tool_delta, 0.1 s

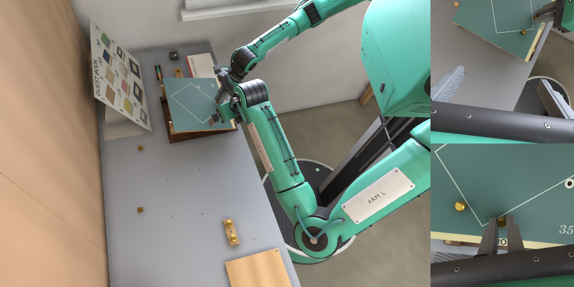R 55 940 799, -41 89 -17, -49 -6 87, 13. L 71 762 580, -21 91 37, 86 -1 50, 110. Base. Camera 1019, 3 85 53, 100 -4 0

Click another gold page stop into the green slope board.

R500500499500500500513 L500500500 B500500500
